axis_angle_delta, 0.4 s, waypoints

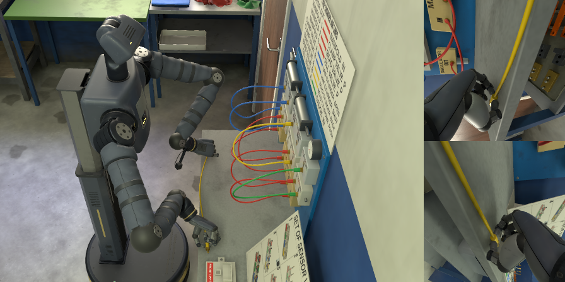R 378 -335 822, 9 -66 -74, 99 14 0, 2, tips 18 34 106, 19 58 108, 6 44 69, -10 40 61, -21 40 55. L 361 169 822, 15 65 -75, -98 22 -1, 2, tips 17 -34 106, 19 -59 108, 6 -43 68, -10 -41 61, -21 -40 55. Base. Camera 407 -1213 2197, -2 73 -68, 100 4 1

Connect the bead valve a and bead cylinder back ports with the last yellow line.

right position: -0.1 0.0 1.7; rotation: -0.35 0.37 0.86 1.2; gripper: 0.0; thumb: 0.2 1.9 -1.1; index: 0.3 -1.9 -1.2; middle: 0.0 0.0 -0.3; ring: 0.0 0.0 -0.4; little: 0.0 0.1 -0.2
left position: 0.0 -0.1 1.7; rotation: -0.16 -0.03 -0.99 1.3; gripper: 0.0; thumb: 0.3 -1.9 -1.2; index: 0.3 1.9 -1.2; middle: 0.0 0.0 -0.3; ring: 0.0 -0.1 -0.4; little: 0.0 0.0 -0.2
base: 0.0 0.0 0.0
